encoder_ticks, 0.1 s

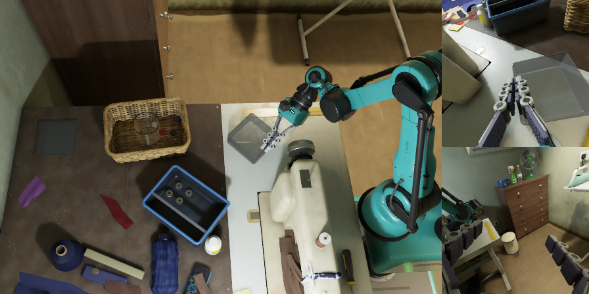R joints 23 4 141 79 87 116, 446 -82 250, 43 88 -20, 77 -48 -42, 116. L joints 28 29 155 -49 102 -80, 259 514 52, -53 55 -64, 72 69 0, 2. Torso joints 20. Camera -305 751 1227, 43 -7 -90, -5 -100 5
2308,2093,3655,2942,3034,3366,116,2369,2381,3810,1489,3208,1141,2,20

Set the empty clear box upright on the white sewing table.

2308,2093,3654,2942,3033,3366,116,2369,2382,3811,1489,3208,1141,26,20
